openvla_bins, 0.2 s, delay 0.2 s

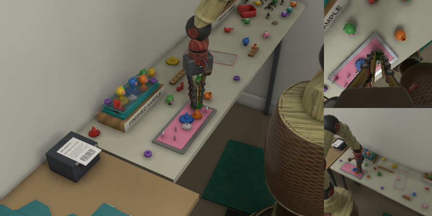R 125 -33 1434, 4 79 62, 94 -23 24, 12. Base. Camera 931, -2 -78 -62

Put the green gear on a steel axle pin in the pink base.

128 129 129 128 128 128 13 128 128 128
